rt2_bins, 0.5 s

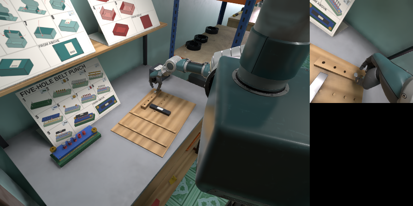R 384 -605 80, 0 0 -100, 94 -35 0, 15, tips 15 26 124, 15 68 125, 6 44 74, -10 40 66, -21 39 60. Base. Camera 141 264 736, 20 -73 -66, -96 -29 3

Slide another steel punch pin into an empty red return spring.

0 128 128 108 129 128 128 216 128 128 128 128 128 128 128 128 128 128 128 128 128 128 128 128 128 128
